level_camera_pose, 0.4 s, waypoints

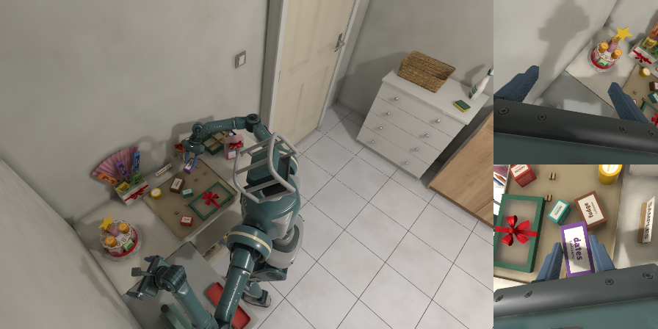R -292 1348 1022, -26 81 -52, -90 0 43, 42. L -346 1059 311, -71 67 22, 30 0 95, 110. Base. Camera 1494, 2 80 60, 100 -2 0
R427837505474581448410500543042 L414765328429567522530500595110 B500500500

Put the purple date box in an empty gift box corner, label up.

R442833539463579452420500560040
